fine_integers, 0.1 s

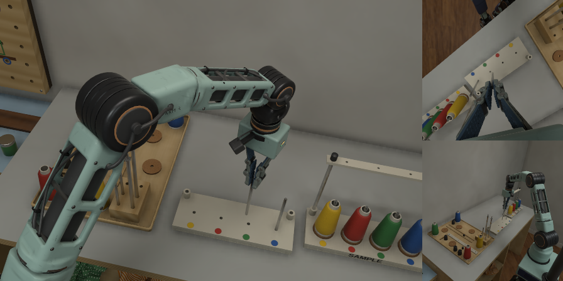R 482 -323 205, -1 0 -100, 37 93 0, 6. Base. Camera -209 -309 1028, 69 10 -72, 20 -98 6
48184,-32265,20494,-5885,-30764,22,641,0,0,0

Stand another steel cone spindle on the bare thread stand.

47750,-33320,19594,-5905,-30765,58,0,-23,-3,-1
